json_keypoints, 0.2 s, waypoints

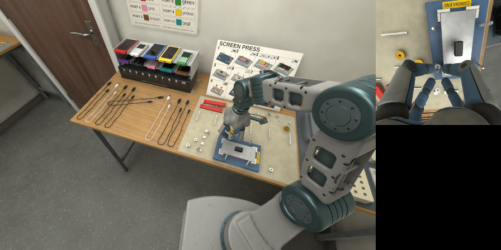R 455 36 71, 1 0 -100, -49 87 0, 28, tips 0 -24 157, 23 0 158, 0 23 157, -23 0 157. Base. Camera 13 173 692, 59 8 -80, 13 -99 0
{"arm": {"points": [454.7, 35.5, 191.2, 467.1, 14.5, 71.2, 443.6, 56.8, 71.1], "thumb": [0.0, -24.0, 157.2], "index": [23.4, 0.0, 157.6], "middle": [0.0, 23.4, 157.4], "ring": [-23.3, 0.0, 157.2]}, "base": [0.0, 0.0, 0.000]}

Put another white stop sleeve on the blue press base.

{"arm": {"points": [444.5, 116.3, 210.8, 456.7, 93.8, 90.8, 431.6, 138.9, 90.9], "thumb": [0.0, -25.5, 157.2], "index": [25.4, 0.0, 157.6], "middle": [0.0, 25.4, 157.4], "ring": [-25.3, 0.0, 157.2]}, "base": [0.3, 0.0, 0.000]}
